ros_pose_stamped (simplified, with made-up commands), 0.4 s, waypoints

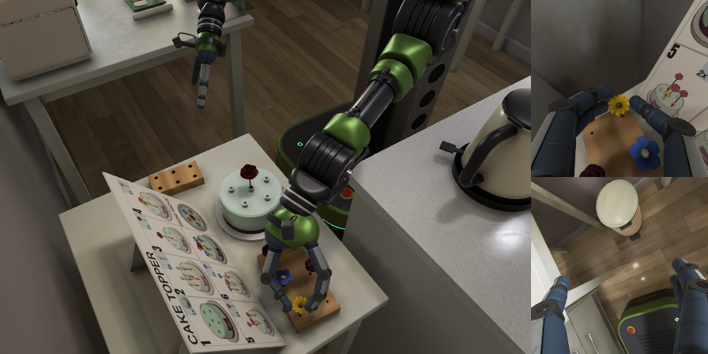R 512 -112 28, 36 13 -92, -36 -89 -27, 126, tips 0 -75 146, 12 74 147, -12 74 147. L 633 509 74, 37 78 -50, 80 -54 -25, 23, tips 0 21 145, 12 -17 146, -12 -21 147. Base. Camera 830 725 730, -34 -55 -77, -85 53 0
right_pose: {position: {x: 0.5125, y: -0.1118, z: 0.0276}, orientation: {x: -0.958, y: 0.206, z: -0.167, w: 0.105}}
right_gripper: {position: 0.1261}
right_thumb: {thumb_x: 0.0000, thumb_y: -0.0749, thumb_z: 0.1456}
right_index: {index_x: 0.0115, index_y: 0.0737, index_z: 0.1467}
right_middle: {middle_x: -0.0115, middle_y: 0.0737, middle_z: 0.1467}
left_pose: {position: {x: 0.6335, y: 0.5087, z: 0.0736}, orientation: {x: -0.792, y: -0.352, z: -0.379, w: 0.324}}
left_gripper: {position: 0.0227}
left_thumb: {thumb_x: 0.0000, thumb_y: 0.0213, thumb_z: 0.1452}
left_index: {index_x: 0.0115, index_y: -0.0165, index_z: 0.1465}
left_middle: {middle_x: -0.0115, middle_y: -0.0206, middle_z: 0.1467}
base: {forward: 0.0000, left: 0.0000, turn_left: 0.000}

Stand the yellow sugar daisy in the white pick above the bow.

right_pose: {position: {x: 0.5127, y: -0.1119, z: 0.0274}, orientation: {x: -0.958, y: 0.206, z: -0.167, w: 0.106}}
right_index: {index_x: 0.0115, index_y: 0.0736, index_z: 0.1468}
right_middle: {middle_x: -0.0115, middle_y: 0.0736, middle_z: 0.1468}
left_pose: {position: {x: 0.6323, y: 0.5054, z: 0.1066}, orientation: {x: -0.792, y: -0.352, z: -0.379, w: 0.324}}
left_gripper: {position: 0.0197}
left_thumb: {thumb_x: 0.0000, thumb_y: 0.0196, thumb_z: 0.1447}
left_index: {index_x: 0.0115, index_y: -0.0169, index_z: 0.1465}
left_middle: {middle_x: -0.0115, middle_y: -0.0179, middle_z: 0.1459}
base: {forward: 0.0000, left: 0.0001, turn_left: 0.000}
